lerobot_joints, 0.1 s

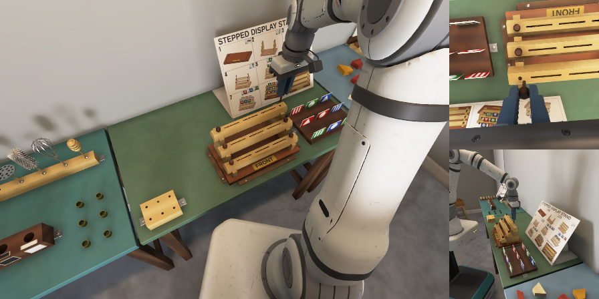R joints -9 18 104 0 58 -30, 549 75 204, -1 0 -100, -61 79 1, 14. Torso joints 435. Camera -7 162 673, 54 10 -83, 18 -98 0
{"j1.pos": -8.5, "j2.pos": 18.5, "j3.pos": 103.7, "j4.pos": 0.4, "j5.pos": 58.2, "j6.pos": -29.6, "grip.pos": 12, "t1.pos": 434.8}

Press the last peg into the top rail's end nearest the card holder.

{"j1.pos": -8.1, "j2.pos": 19.9, "j3.pos": 104.0, "j4.pos": 0.1, "j5.pos": 56.2, "j6.pos": -29.9, "grip.pos": 0, "t1.pos": 434.9}
